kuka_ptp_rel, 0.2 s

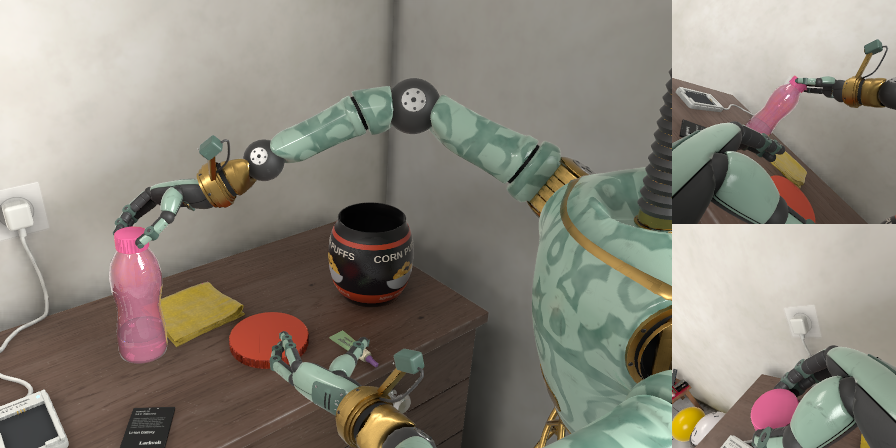R joints 122 21 22 63 4 -2 38, 643 -180 210, 54 69 -49, 76 -65 -8, 35, tips 12 15 104, 17 62 105, 4 64 106. L joints 87 30 54 115 -53 45 41, 388 -71 120, -4 -100 -9, -100 4 0, 81, tips 13 11 103, 17 -87 105, 3 -90 105. Torso joints 451. Camera 363 538 599, 1 -89 -46, -100 -1 0

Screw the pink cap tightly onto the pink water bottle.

R: PTP_REL {A1 -3.34, A2 -10.89, A3 -12.70, A4 -8.91, A5 8.05, A6 -1.55, A7 9.68}
R: GRIP(20.8)
L: PTP_REL {A1 0.03, A2 -0.07, A3 -0.01, A4 0.06, A5 0.14, A6 0.08, A7 -0.14}
